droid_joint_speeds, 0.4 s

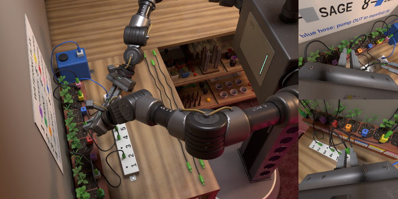R joints 89 27 -109 95 -28 -23 106, 663 -67 156, 57 44 -69, 66 -75 6, 11. L joints 102 19 -116 81 -34 -13 122, 750 96 243, 64 -30 -70, -48 -88 -6, 11. Torso joints 786. Camera 631 745 1196, -10 -60 -79, -99 17 -1

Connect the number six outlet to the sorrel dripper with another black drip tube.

[-0.39, -0.04, -0.07, -0.13, 0.57, -0.17, -0.28, 1.00, -0.34, 0.00, -0.02, -0.04, 0.43, -0.34, -0.09, 1.00, 0.005]
